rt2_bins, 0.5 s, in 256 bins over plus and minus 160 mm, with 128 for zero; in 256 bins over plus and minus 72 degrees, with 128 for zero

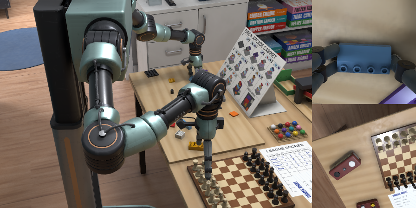R 350 -358 325, 0 0 -100, 0 100 0, 126, tips 0 -75 146, 12 74 147, -12 74 147. L 403 616 31, 0 0 -100, -43 90 0, 58, tips 0 38 145, 12 -37 146, -12 -37 146. Base. Camera 232 -1289 1107, -2 84 -54, 100 0 -3

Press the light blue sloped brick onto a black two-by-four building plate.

0 128 128 128 128 128 128 0 128 128 128 128 128 128 128 128 128 131 97 167 128 129 126 169 128 128 128 128 128 128 128 129 128 128 128 128
